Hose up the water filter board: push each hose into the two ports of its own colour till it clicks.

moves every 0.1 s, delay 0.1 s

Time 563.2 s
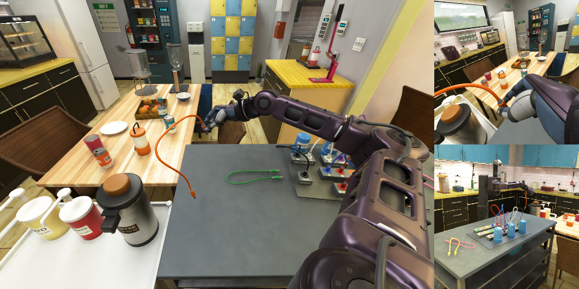C538 R493575366427563474466500594002t513529605i513551605m506537552r492536547l482535543e583557312 E463538

Rt501513495
B498498501
B494493502
B488485504
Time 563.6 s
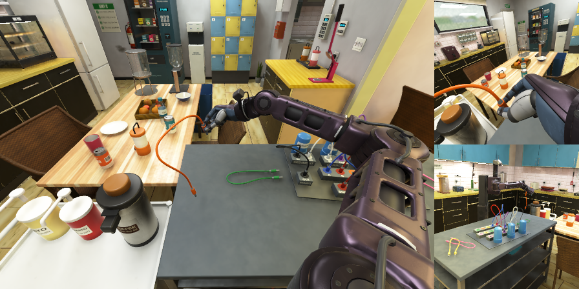C538 R494575366427563474466500594002t512529604i513551606m506537552r492536547l482535543e585557311 E463538

B481478506
B475471508
B471465509
B467460510
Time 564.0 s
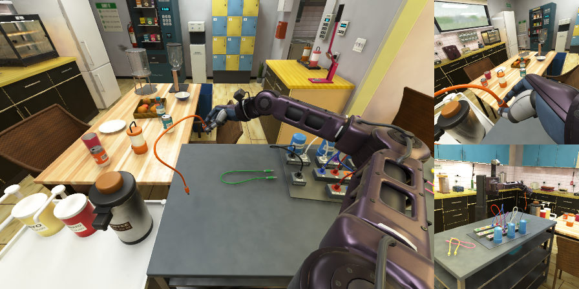C538 R494575366427563474466500594002t512529604i513551606m506537552r492536547l482535543e584557311 E463538

R499499499 B463456512
B459452513
B458450514
B457448514
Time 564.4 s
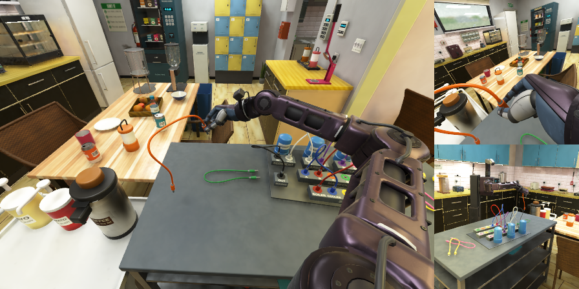C538 R494575366427563474466500594002t512529604i513551606m506537552r492536547l482535543e584557311 E463538

B456447514
B457449514
B459451514
B461453513
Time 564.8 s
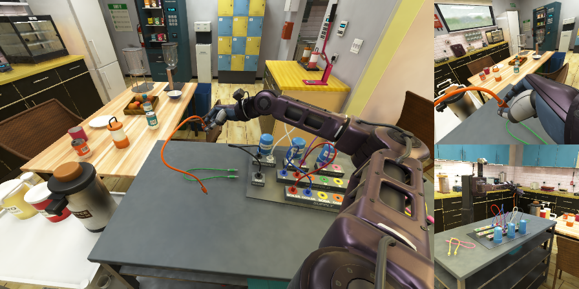C538 R493575366427563474466500594002t512529604i513551606m506537552r492536547l482535543e583557311 E463538

Rt504513496 B463456512
B467461511
B472467509
B477473507
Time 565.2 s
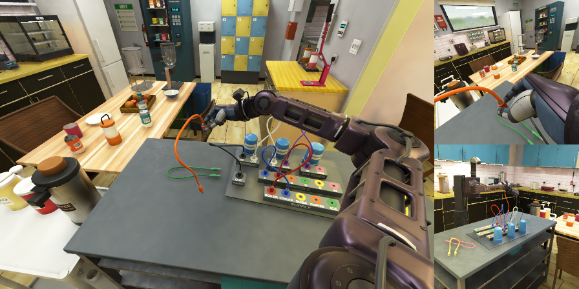C538 R493575366427563474466500594002t513529604i513551606m506537552r492536547l482535543e584557312 E463538

B483480505
B489487504
B495494502
B496496501
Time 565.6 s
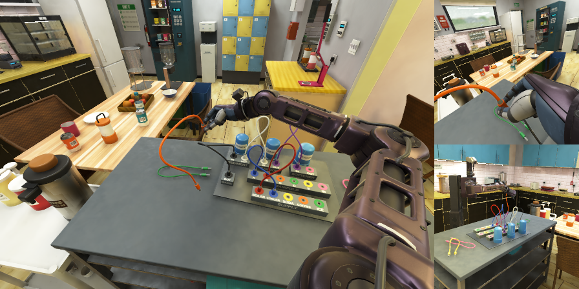C538 R493575366427563474466500594002t513529604i513551606m506537552r492536547l482535543e582557312 E463538

B492493502
B484486505
B477480507
B470474508
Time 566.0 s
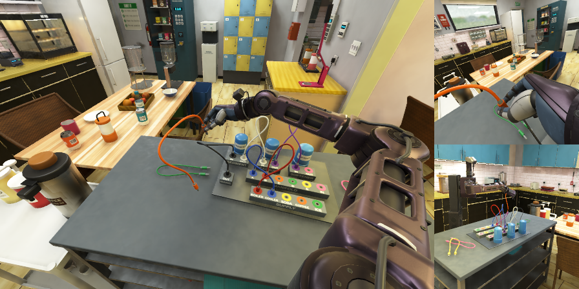C538 R494575366427563473466500594002t513529604i513551606m506537552r492536547l482535543e585557311 E463538

B465468509
B460464511
B456461513
B453458514
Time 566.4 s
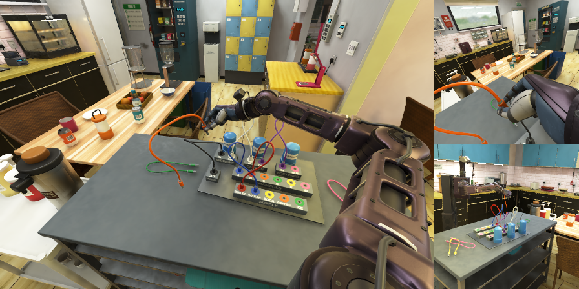C538 R494575366427563474466500594002t513529604i513551606m506537552r492536547l482535543e584557311 E463538

B450455514
R501499498 B449455514
B449454515
B450455515
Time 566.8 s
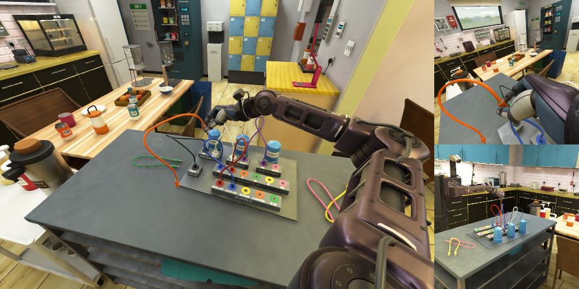C538 R494575366427563474466500594002t514529604i513551606m506537552r492536547l482535543e583557311 E463538

B451457514
Rt501513495 B454459513
B458463512
B463467510
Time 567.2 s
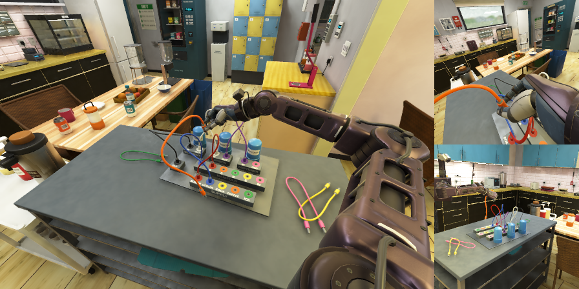C538 R493575366427563474466500594002t513529604i513551606m506537552r492536547l482535543e583557312 E463538

B468472509
B474477507
B481483506
B488489504
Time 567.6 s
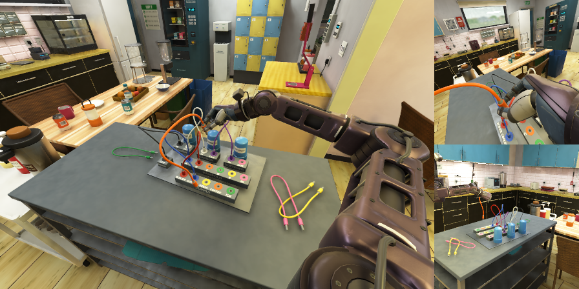C538 R493575366427563474466500594002t513529604i513551606m506537552r492536547l482535543e582557312 E463538

hold
hold
hold
hold
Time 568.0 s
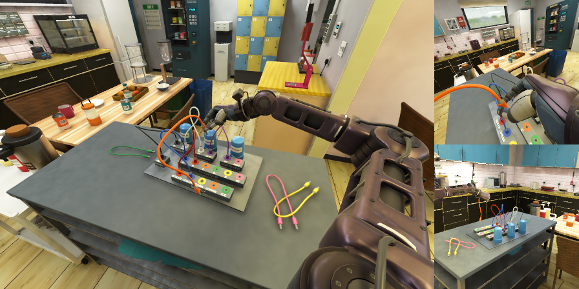C538 R493575366427563474466500594002t513529604i513551606m506537552r492536547l482535543e583557312 E463538

hold
hold
hold
hold
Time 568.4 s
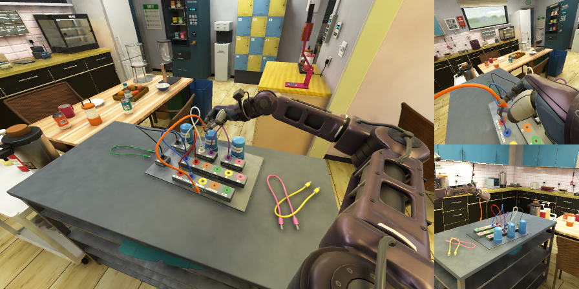C538 R493575366427563474466500594002t513529604i513551606m506537552r492536547l482535543e583557311 E463538

hold
hold
hold
hold
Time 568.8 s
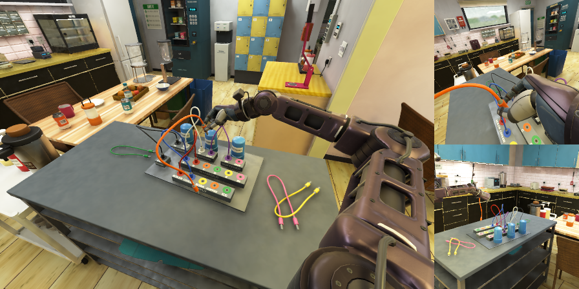C538 R493575366427563474466500594002t513529604i513551606m506537552r492536547l482535543e583557311 E463538

hold
hold
hold
hold
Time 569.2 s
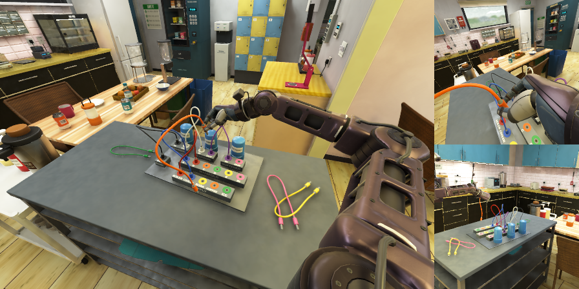C538 R493575366427563474466500594002t513529604i513551606m506537552r492536547l482535543e583557311 E463538

R501501499
R507508497500500501500
R515515494499500503500
R523517492501502503500
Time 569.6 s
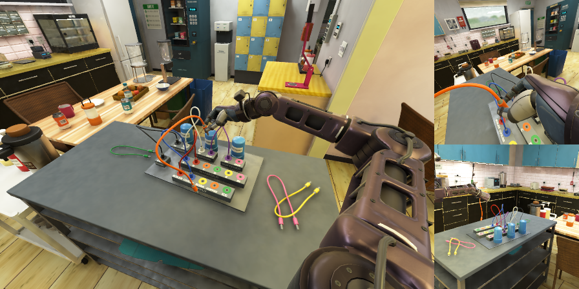C538 R495577366427563474466500594002t513529604i513551606m506537552r492536547l482535543e585558310 E463538

R526517493503504502500
R519523497504506502500
R507531504504507503500
R497537512504508502500t501514495i502485494
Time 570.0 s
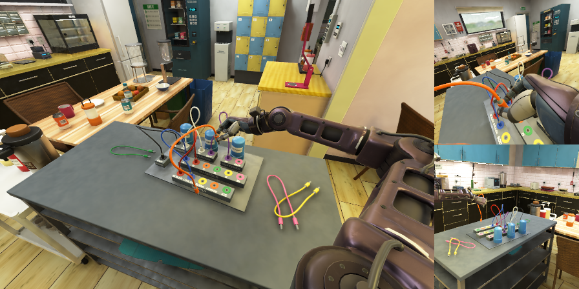C538 R504585364423561479471495596002t513529604i513551606m506537552r492536547l482535543e591558303 E463538

R492538518504509501500t501517494i503483493
R486534525503508502500t502519493i504480492
R480530531502506502500t503522491i504478491
R479526530500503501500t505525489i505476489
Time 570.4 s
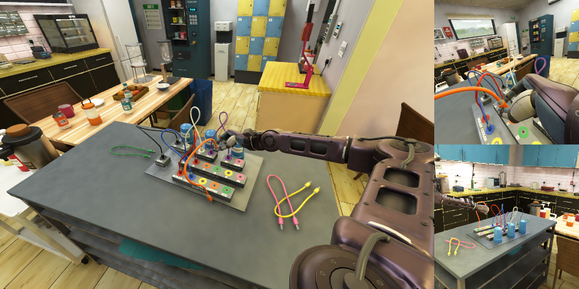C538 R502600372419559492482489598002t511529604i513550605m506537552r492536547l482535543e587560308 E463538

R481523525498499501500t505528487i505474487
R484521521497497501500
R486526518496493500500
R488532515494488499500t506527487e465534514
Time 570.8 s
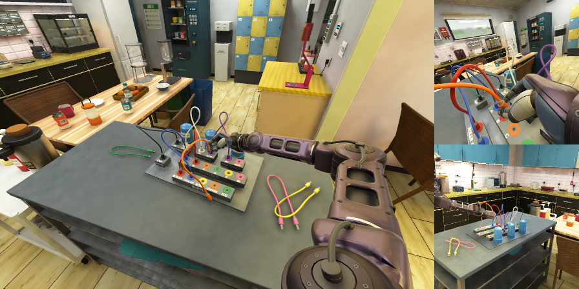C538 R493612385419557489481492598001t511530604i514550605m506537552r492536547l482535543e573574318 E463538

R491535510494487499500e465530510
R494530506496491500500e469525508
R498523502498495500500e479519503
R500516500e488513500
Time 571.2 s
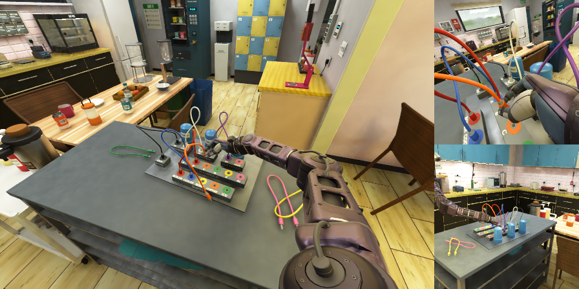C538 R490624388422556473467499594001t511530604i514550605m506537552r492536547l482535543e562584321 E463538

R500508499500500499500t506525488i504476488e495507499
Rt505518493i502483493
Rt505513496i501488496
hold
